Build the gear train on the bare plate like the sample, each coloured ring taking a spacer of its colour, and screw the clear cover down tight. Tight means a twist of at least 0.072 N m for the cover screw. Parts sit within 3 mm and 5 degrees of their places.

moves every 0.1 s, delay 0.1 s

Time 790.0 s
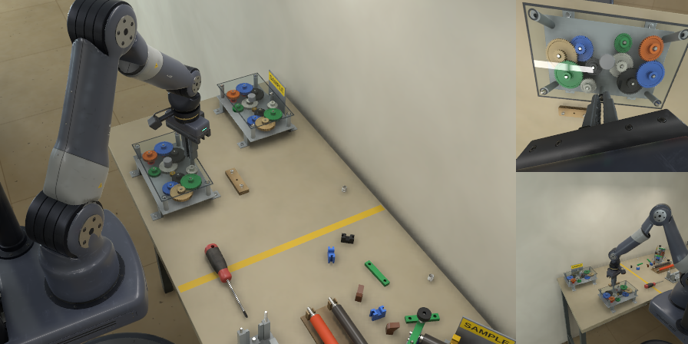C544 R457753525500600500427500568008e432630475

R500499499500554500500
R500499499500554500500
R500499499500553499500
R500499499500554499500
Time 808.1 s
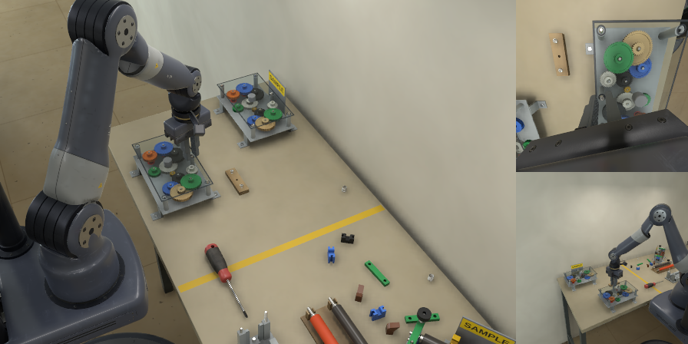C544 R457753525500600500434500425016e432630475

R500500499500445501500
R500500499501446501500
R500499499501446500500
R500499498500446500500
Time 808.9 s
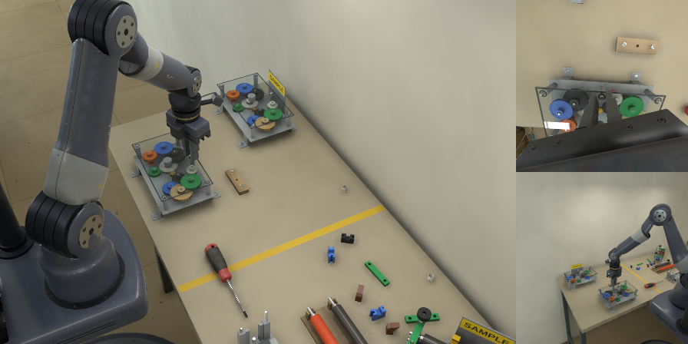C544 R457753525500600500581500441016e432630475

R500499499500446500500
R500500499500446501500
R500500499500445501500
R500499499501446500500
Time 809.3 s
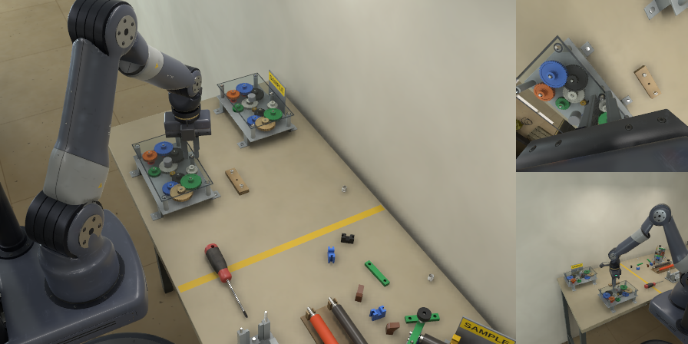C544 R457753525500600500598500519016e432630475

R500499499501445500500
R500499498500446501500
R500499499500445501500
R500500499500445500500
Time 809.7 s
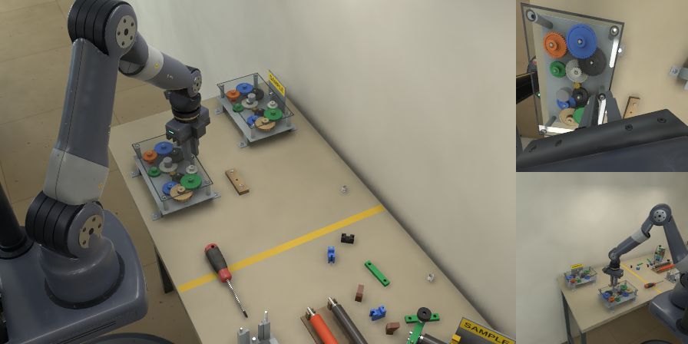C544 R457753525500600500552500585016e432630475

R500500499500446500500
R500499499500446500500
R500499499501445501500
R500499498501446501500
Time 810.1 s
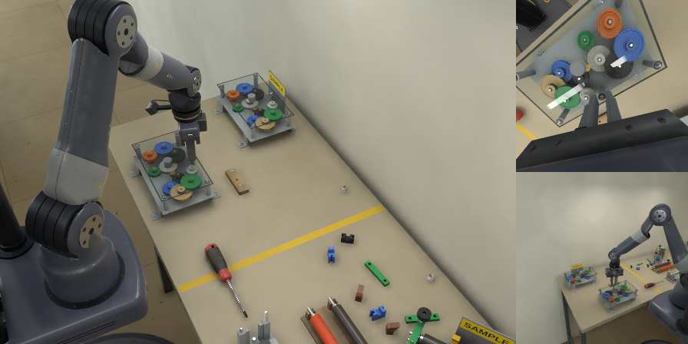C544 R457753525500600500472500596016e432630475

R500499498500449500500
R500499499500468500500
R500500500500489500500
R500500499
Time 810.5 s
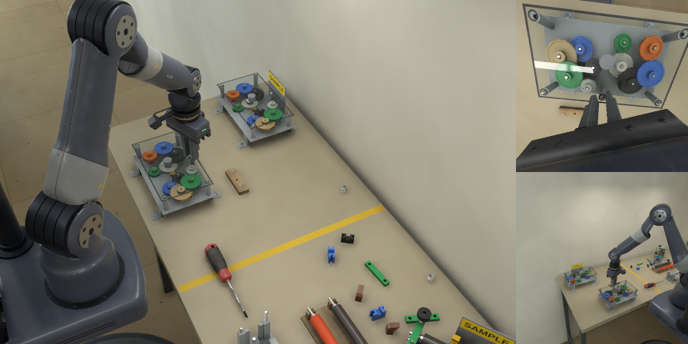C544 R457753525500600500423500564016e432630475

R500499499500500500484
hold
hold
hold
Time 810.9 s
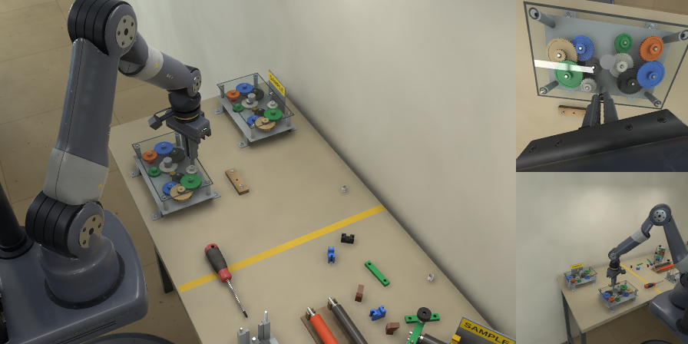C544 R457753525500600500423500564008e432630475

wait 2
R500500498500523500500
R500500498500546500500
R500500498500554499500
R500500498500555499500
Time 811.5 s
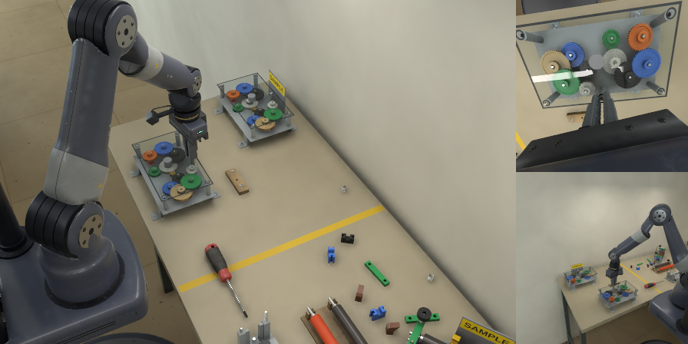C544 R457753525500600500449500586008e432630475

R500500498500554500500
R500500498500554500500
R500500498499555500500
R500500498499554500500
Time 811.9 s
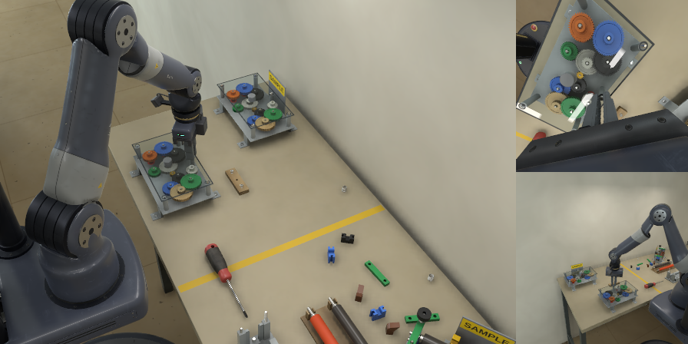C544 R457753525500600501529500596008e432630475

R500500498499555499500
R500500498499554499500
R500500498500554500500
R500500498500554500500
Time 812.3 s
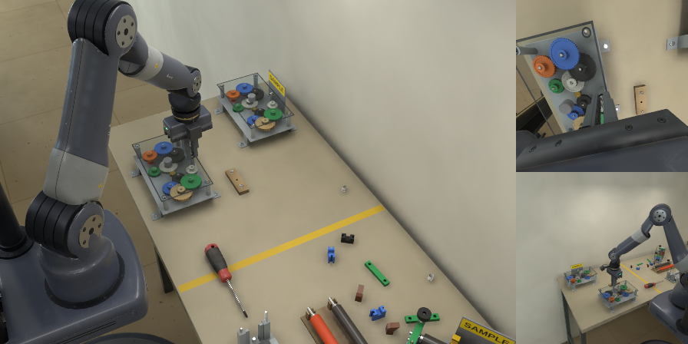C544 R457753525500600500590500543008e432630475

R500500498499554500500
R500500498499554499500
R500500498500555499500
R500500498500555500500
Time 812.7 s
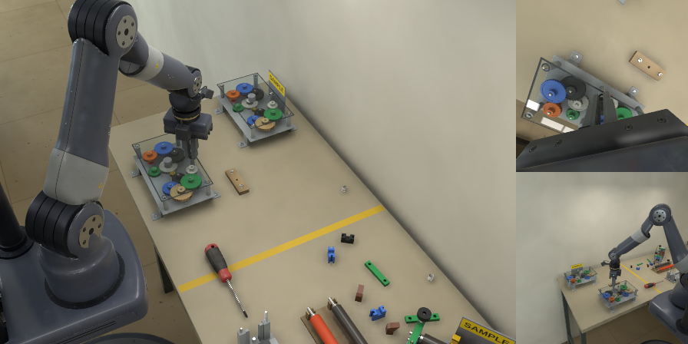C544 R457753525500600500593500463008e432630475

R500500498500555500500
R500500498499555500500
R500500498499554500500
R500500498500554499500
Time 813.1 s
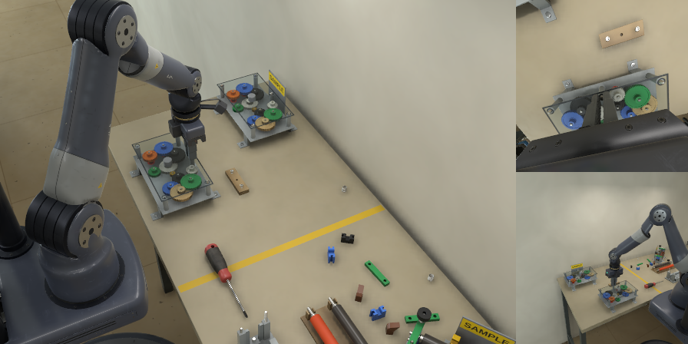C544 R457753525500600500536500407008e432630475

R500500498500554499500
R500500498499555500500
R500500498499555500500
R500500498500554499500
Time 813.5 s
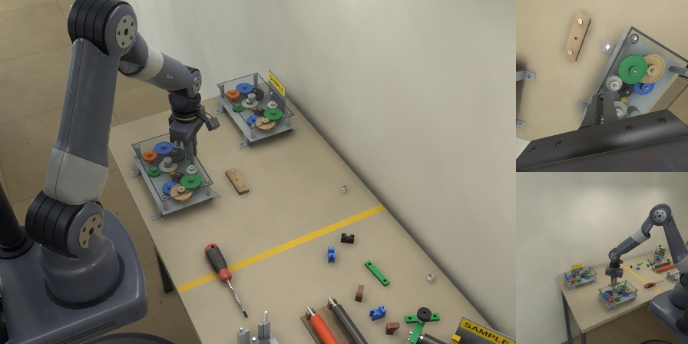C544 R457753525500600500455500411008e432630475

R500500498500555499500
R500500498500554500500
R500500498499554500500
R500499498499551500510
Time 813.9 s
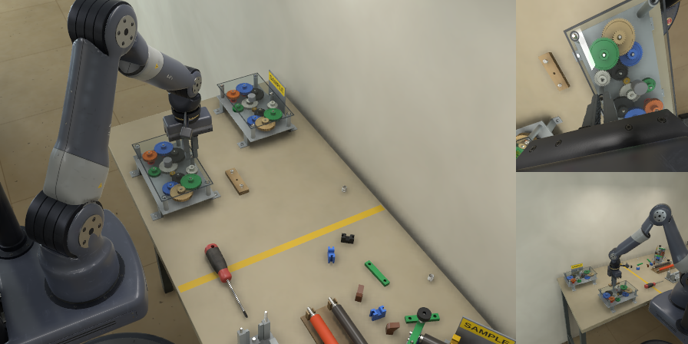C544 R457753525500600501404500472008e432630475

R500499498500531499508
R500499498500511499500
hold
R500500500
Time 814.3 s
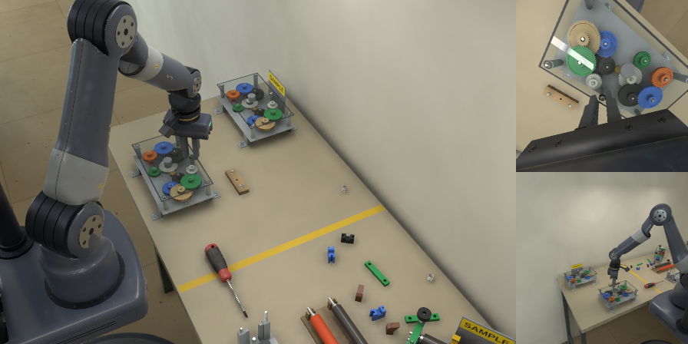C544 R457753525500600500402500521016e432630475

hold
hold
hold
R500499499500477500500
R500499499500454501500
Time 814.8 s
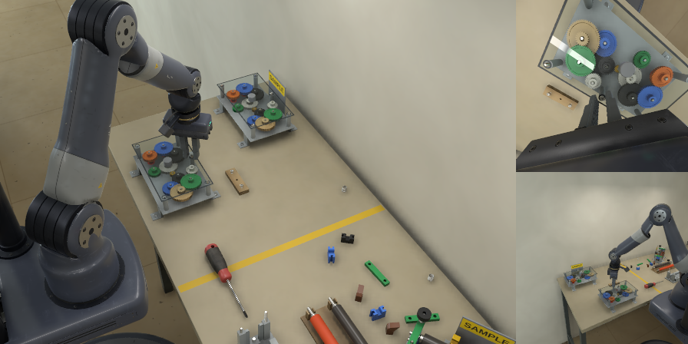C544 R457753525500600500402500521016e432630475

R500499499500445501500
R500500499500446500500
R500499499500445500500
R500499498500445501500
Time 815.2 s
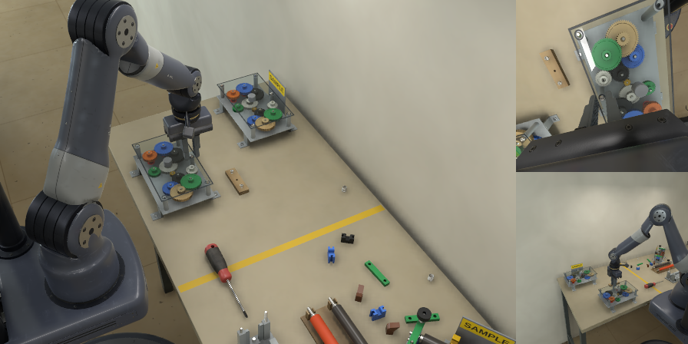C544 R457753525500600500414500449016e432630475

R500499498500446501500
R500500499501446501500
R500499499501446501500
R500499499500446500500
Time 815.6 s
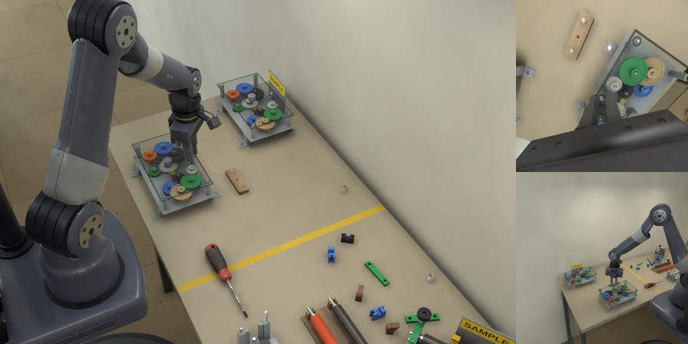C544 R457753525500600500480500402016e432630475

R500499499500446500500
R500500499500445501500
R500500499500446501500
R500499499500446500500
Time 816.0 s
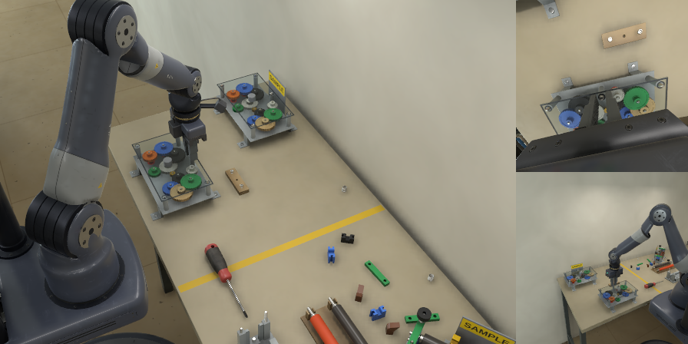C544 R457753525500600500559500419016e432630475

R500499499501445500500
R500499499501445501500
R500499499500446500500
R500499499500445500500
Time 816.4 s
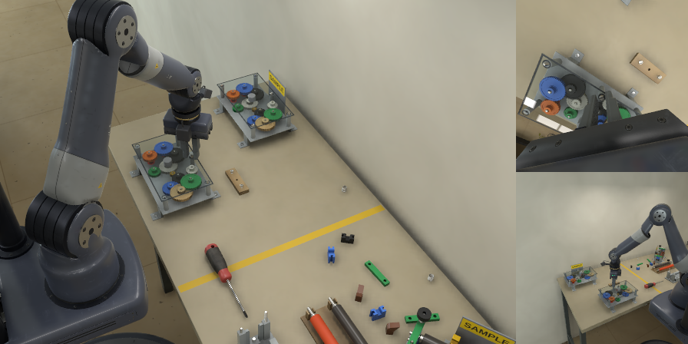C544 R457753525500600500599500489016e432630475

R500499499500445500500
R500499498500446501500
R500500498500445501500
R500500499500445500500
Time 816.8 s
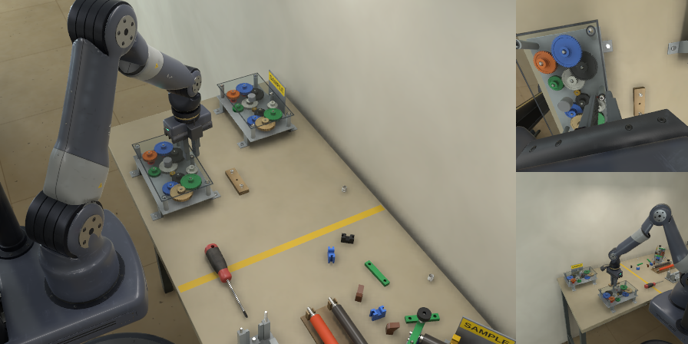C544 R457753525500600500576500565016e432630475

R500499499501446500500
R500499499501446501500
R500499499500445501500
R500499499500445500500
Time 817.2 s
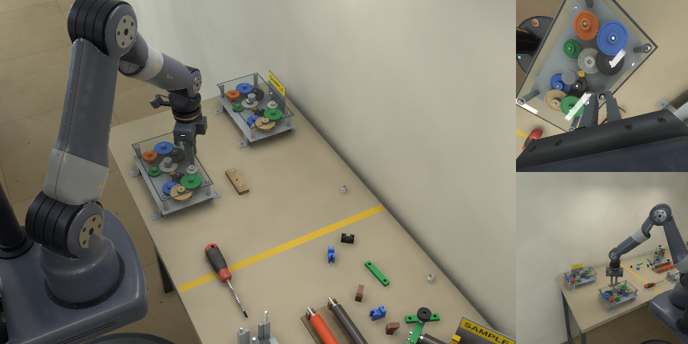C544 R457753525500600500503500600016e432630475

R500499499501446500500
R500499499501450500500
R500500499500469500500
R500500499500489500500
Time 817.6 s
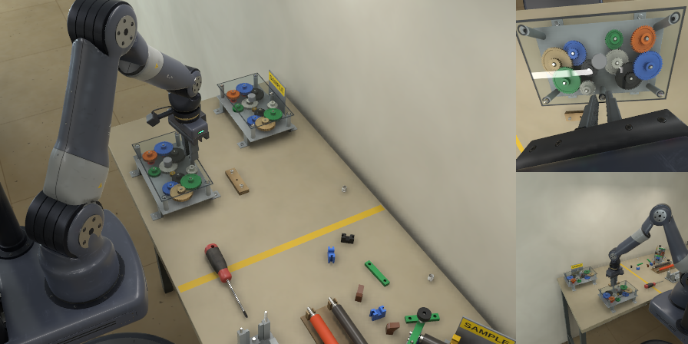C544 R457753525500600500430500571016e432630475

R500499499500498500500
R500499499500500500484
hold
hold
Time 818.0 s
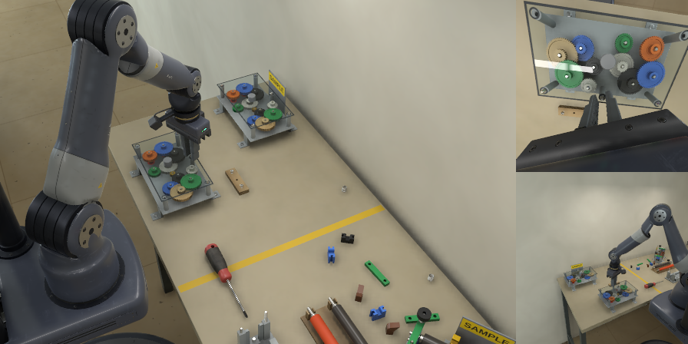C544 R457753525500600500423500564015e432630475

hold
hold
hold
R500499498500523500500
R500499498500545500500
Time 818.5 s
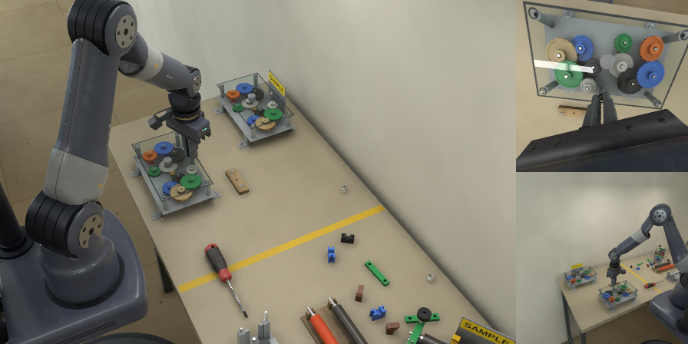C544 R457753525500600500423500564008e432630475

R500499498500552500500
R500499498500554499500
R500499498499554499500
R500499498499553500500
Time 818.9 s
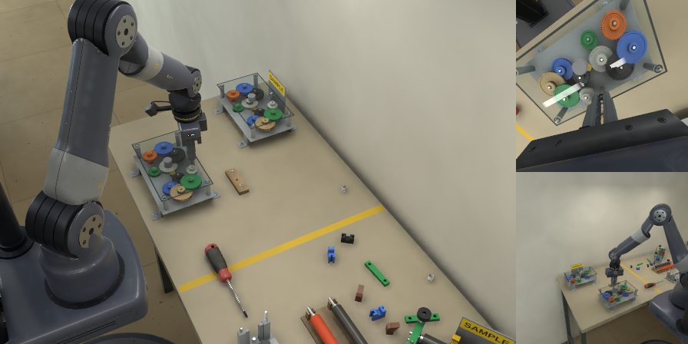C544 R457753525500600500487500599008e432630475

R500499498500554500500
R500499498500553500500
R500499498499554500500
R500499498499554499500
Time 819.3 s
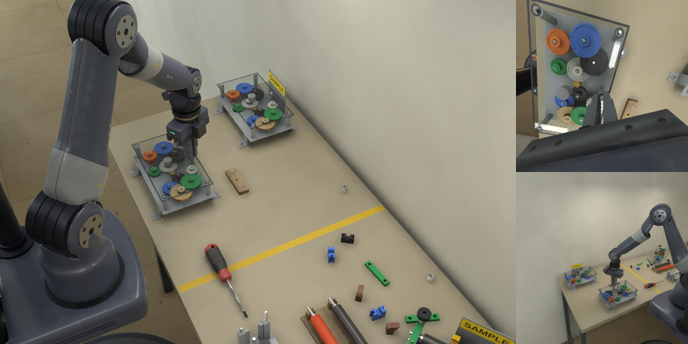C544 R457753525500600501563500578008e432630475

R500499498499554499500
R500499498500553500500
R500499498500554500500
R500499498500553500500
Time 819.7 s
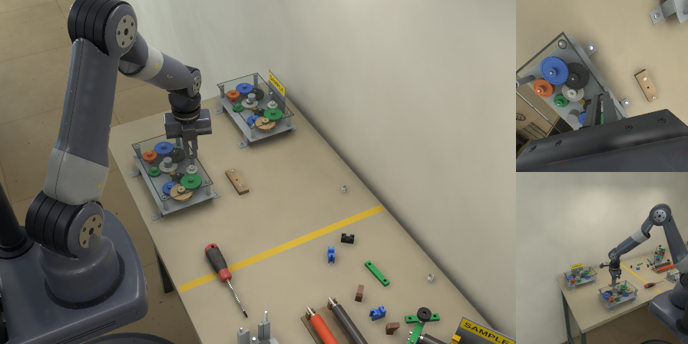C544 R457753525500600500600500507008e432630475

R500499498499553500500
R500499498499553500500
R500499498499554499500
R500499498500550499510
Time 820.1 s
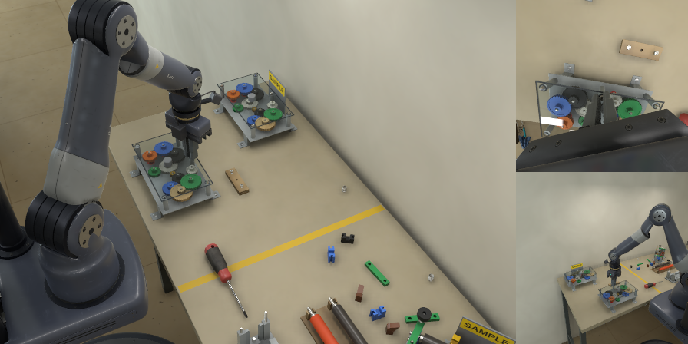C544 R457753525499600500574500433008e432630475

R500499498500531500500
R500499499500511500500
hold
hold
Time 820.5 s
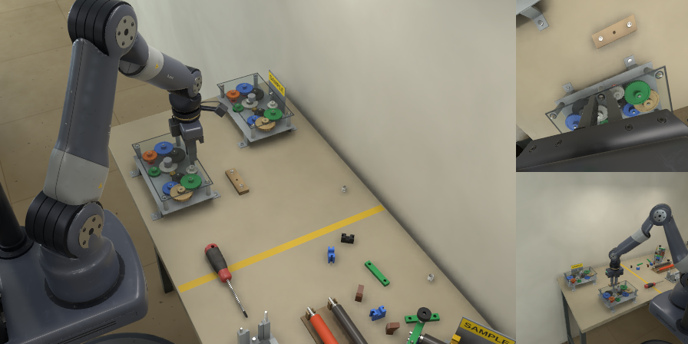C544 R457753525500600500534500406018e432630475

hold
R500496499
R501491499500498500500
R503486499500486500500
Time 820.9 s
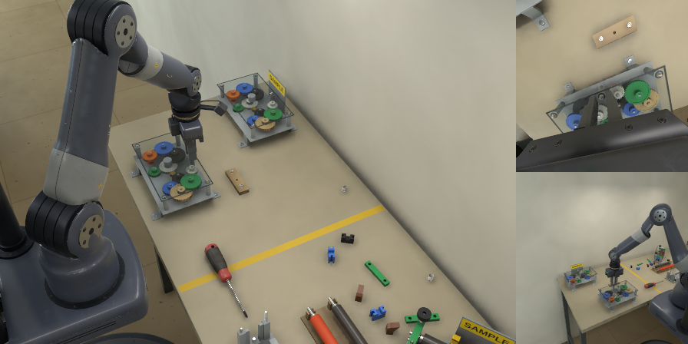C544 R457752525500600500534500406018e432630475

R506484499500473500500
R511486499500462500500
R517490500500455501500
R521496500500452501500
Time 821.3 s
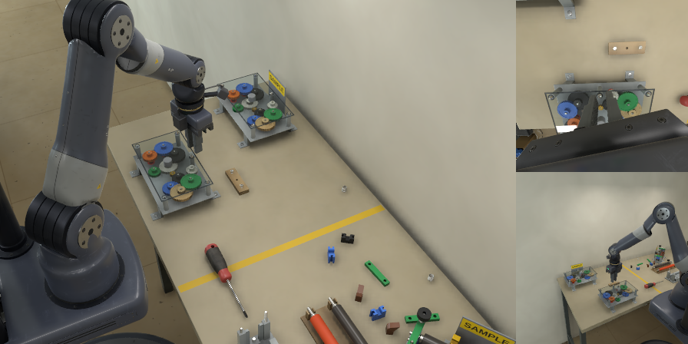C544 R461746525500600500573500431018e432628472

R522501500500452500500
R521504501501451500500
R520506501501451500500
R520509500500452500500
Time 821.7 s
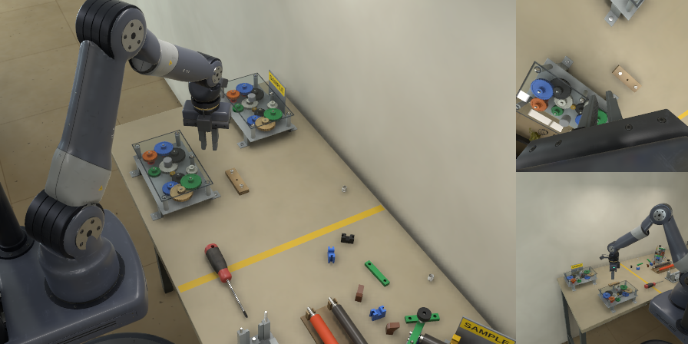C544 R470747526500600500600500498018e436630473

R519511500500451500500
R518513500500451500500
R516514500500452500500
R513516500500451500500
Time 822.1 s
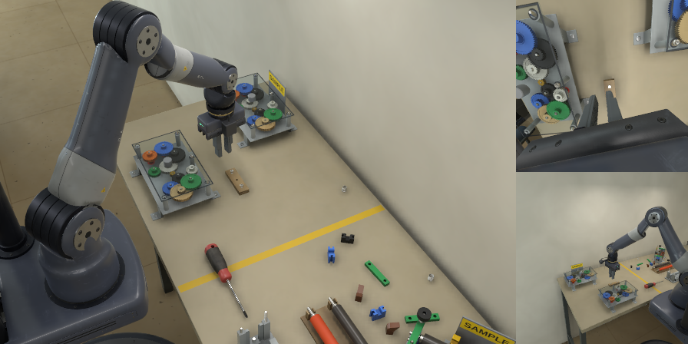C544 R478752526500600500576500565018e442634476

R510517500501451500500
R506516499501454500500
R503513499500460500500
R501509499500476500500
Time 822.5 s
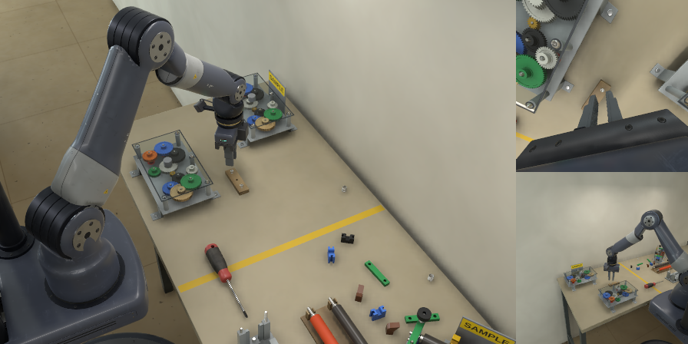C544 R482759526500600500515500599018e447639479

R500506499
hold
hold
hold
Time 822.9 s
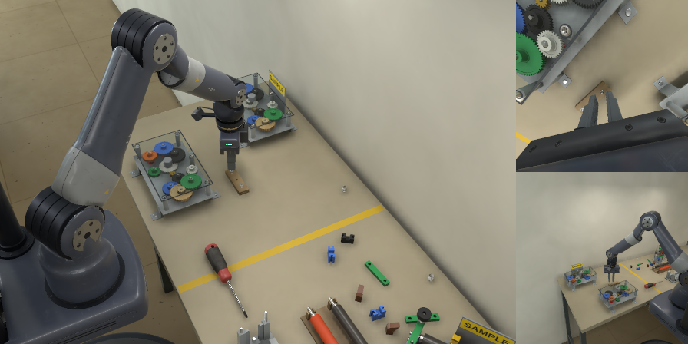C544 R483762527500600500501500600018e448641481

hold
R499505499
R499511499
R499513499
R500511499
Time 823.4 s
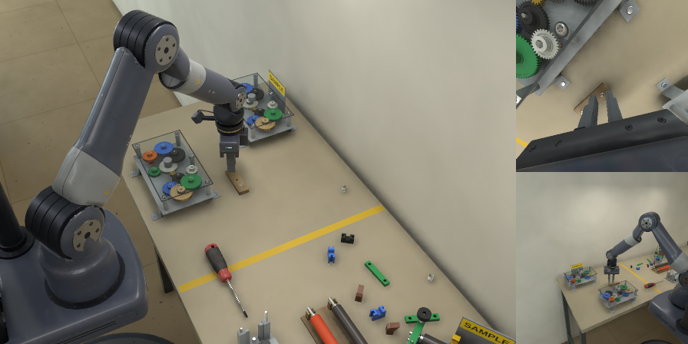C544 R482765527500600500501500600018e449642482

R500507498
R500503499
R500501499
R500500499
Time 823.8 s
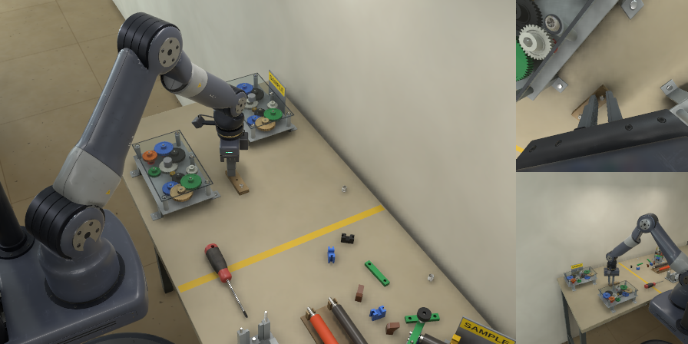C544 R482768526500600500501500600018e450644483

R500500499500500500482
hold
R499499499
hold
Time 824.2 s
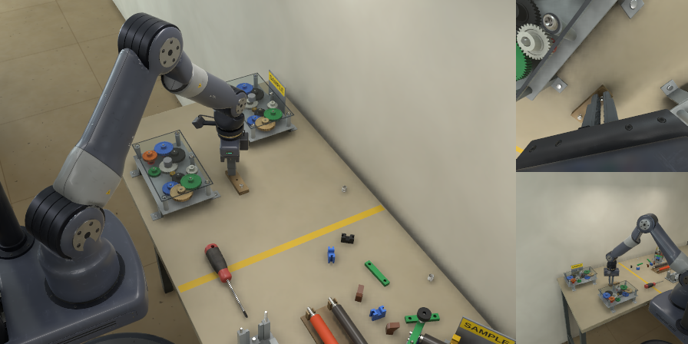C544 R482768527500600500501500600008e450644483

hold
hold
R500490499
R498480499500498500500
R491470500500492500500
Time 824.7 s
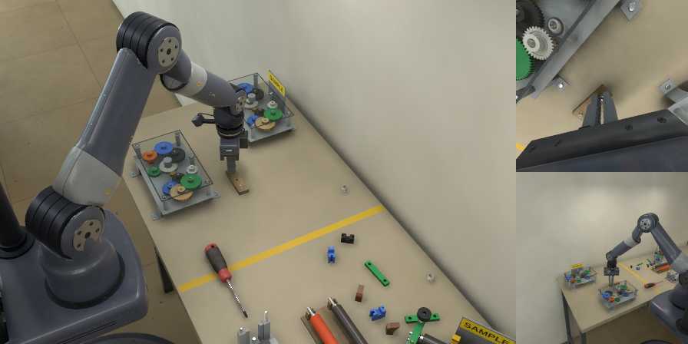C544 R482766527500600500501500600008e449644483

R481465501500485500500
R470465503500482500500
R462470504500483501500
R456476505500483501500
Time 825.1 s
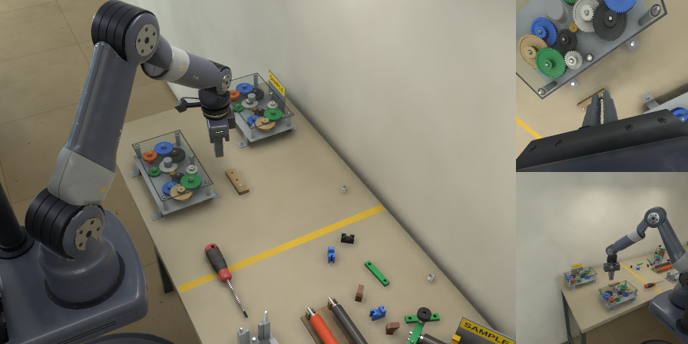C544 R472751528501600500479500598008e441635477

R453480506500482500500
R452484506500482500500
R452488506500483501500
R451491506500483501500
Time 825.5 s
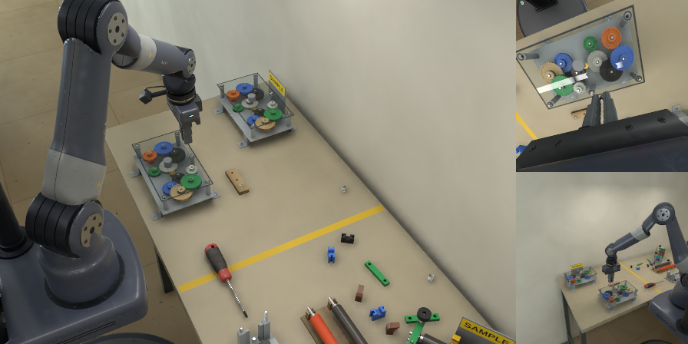C544 R452743531501600500454501589008e429628473

R450495506500483501500
R451499506501483501500
R453504506500482501500
R462511505500482500500
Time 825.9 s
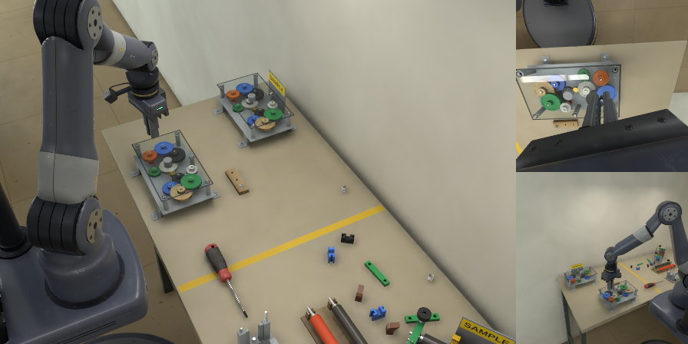C544 R430742534500600500432500573008e419626473

R474516503500484500500
R487515501501490501500
R496511500501495501500
R500506499
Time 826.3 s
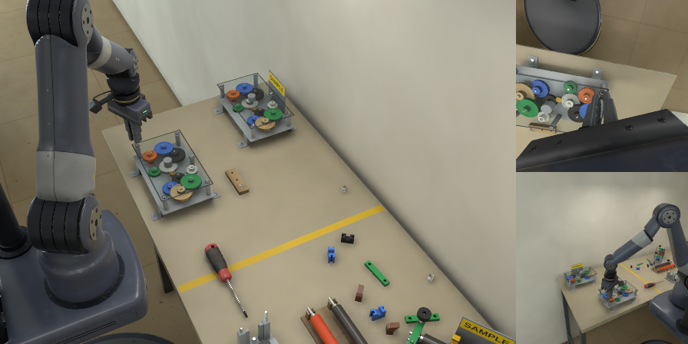C544 R420748536500600500419500559008e414628477

hold
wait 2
R500500499
R501501499
R501503499
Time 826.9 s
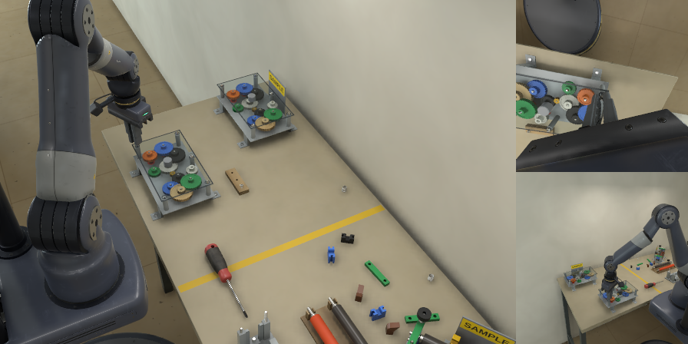C544 R420750536500600500419500558008e414629478

R500504499
R500505499
R500505499
R500503499
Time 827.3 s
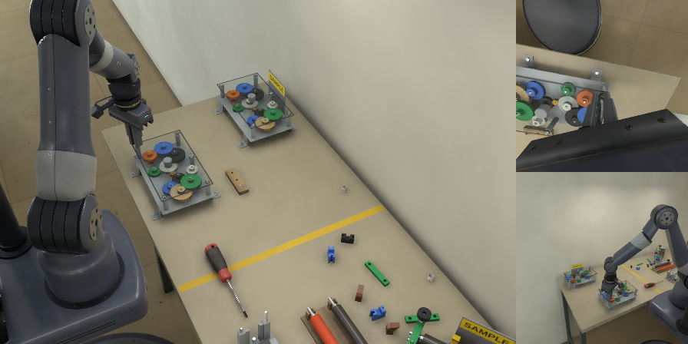C544 R420752536500600500419500558008e414630479

hold
R500500499
hold
hold
R501500499500522500500
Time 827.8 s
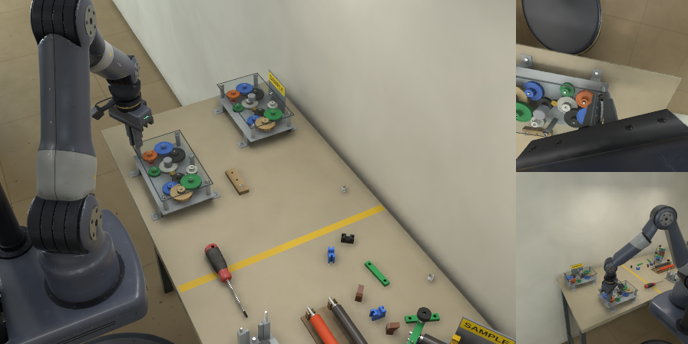C544 R420752536500600500419500558008e414630480

R501500499500544500500
R501500499500551499500
R501500499500551499500
R501500498500552500500
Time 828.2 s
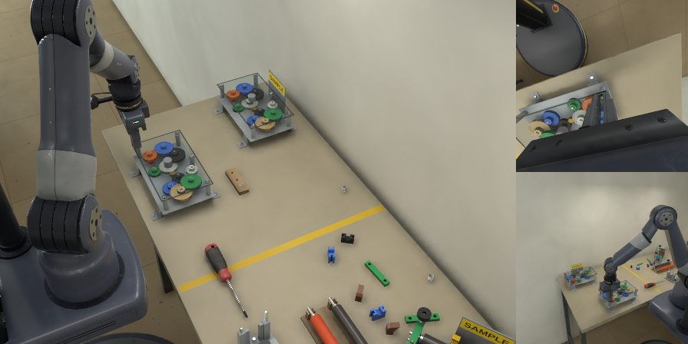C544 R420752536500600500468500595008e414630480

R501500498500552500500
R501500498499551499500
R501500498499552499500
R501500498500552500500
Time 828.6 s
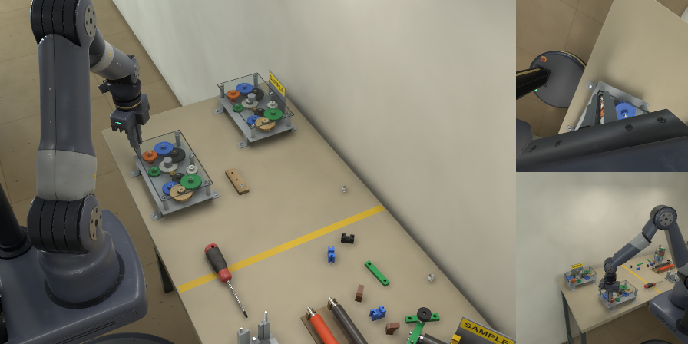C544 R420752536500600500544500590008e414630480

R501500498500552500500
R501500498499552500500
R500500497499552499500
R500500497499552499500
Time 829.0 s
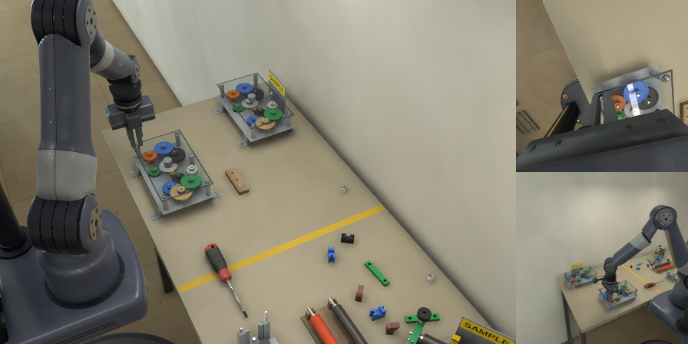C544 R420752536500600500595500532008e414630480

R500500497500552500500
R500500497500552500500
R500500497499551500500
R500500497499552500500
